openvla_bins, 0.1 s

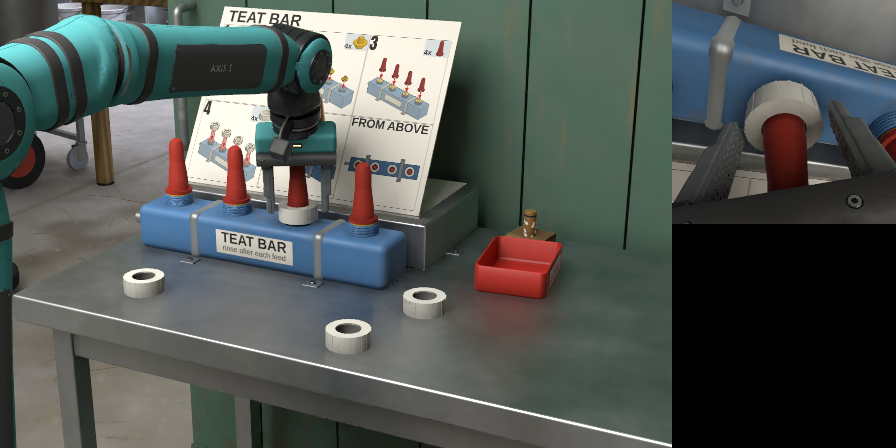R -55 -31 1578, 1 84 54, -100 2 -2, 67. Camera 583, -1 -95 -32

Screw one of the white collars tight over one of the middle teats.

128 128 128 128 91 115 101
